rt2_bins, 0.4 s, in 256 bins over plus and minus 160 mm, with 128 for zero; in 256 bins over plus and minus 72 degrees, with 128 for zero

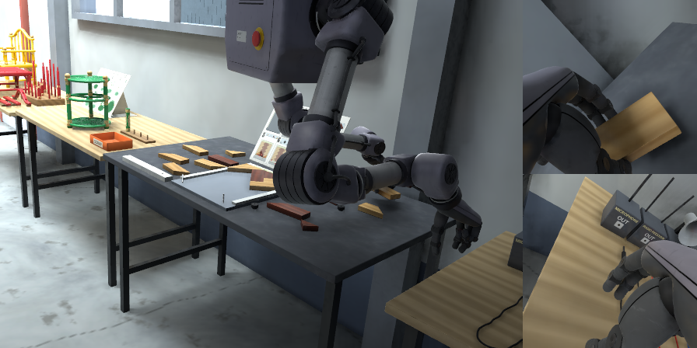R 293 -331 145, 0 0 -100, 100 0 0, 56, tips 15 11 124, 24 82 125, 5 82 125, -11 40 66, -27 38 59. L 611 238 60, 7 0 -100, -100 -4 -7, 44, tips 14 -17 124, 23 -76 125, 5 -76 125, -12 -41 58, -27 -38 53. Base. Camera -580 -1014 613, 46 84 -30, 89 -46 7

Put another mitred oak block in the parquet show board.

0 128 128 128 128 128 128 106 128 128 128 128 128 128 128 128 128 128 128 128 128 128 128 57 171 143 128 128 161 177 128 128 128 128 128 128 128 128 128 128 127 127 128 127 127 128 128 128
